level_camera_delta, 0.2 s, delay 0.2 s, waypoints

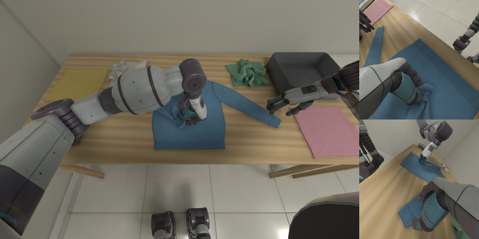R 473 529 348, 0 100 1, -99 0 16, 56, tips 21 19 153, 30 96 154, 6 96 154. L 26 558 323, -50 87 7, -86 -50 13, 13, tips 21 -41 153, 29 -74 156, 6 -75 154. Base. Head -6 60. Camera 1380, 0 86 50, 100 0 0

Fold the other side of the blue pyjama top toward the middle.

R500500500500500500501t500499500i500500501m500500500 L503495499500500500544t500522500i501477498m500479500
